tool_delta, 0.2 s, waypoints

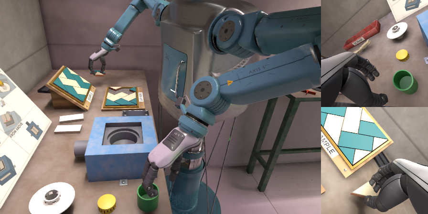R -337 411 1164, 0 100 0, -93 0 -36, 19, tips 15 30 124, 24 68 126, 6 61 125. L 23 378 347, 0 100 0, 77 0 64, 42, tips 15 -18 124, 23 -75 125, 7 -75 126. Base. Camera 490, 2 47 88, 100 -5 0

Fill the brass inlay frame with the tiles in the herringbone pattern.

R534467507501501468485t501512497i499493499m500495498 L500500500500500500501t500500500i500501500 B500500500
